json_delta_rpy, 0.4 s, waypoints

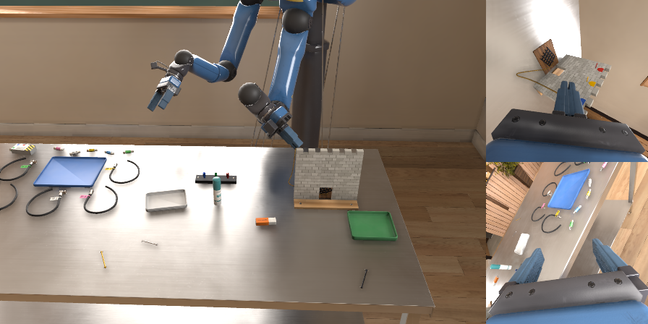R 650 172 131, 68 46 -57, 23 -87 -43, 94. L 317 679 156, -44 68 -58, -28 51 81, 2. Base. Camera 989 1835 940, -32 -78 -54, -92 39 -1

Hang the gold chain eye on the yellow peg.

{"right": {"position": {"x": 0.0, "y": 0.1, "z": 0.0}}, "left": {"position": {"x": -14.7, "y": 32.9, "z": 6.6}, "rotation": {"roll": 3.7, "pitch": -6.7, "yaw": 10.5}, "grip": 0.04}, "base": {"forward": -0.1, "left": 0.0, "turn_left": 0.0}}
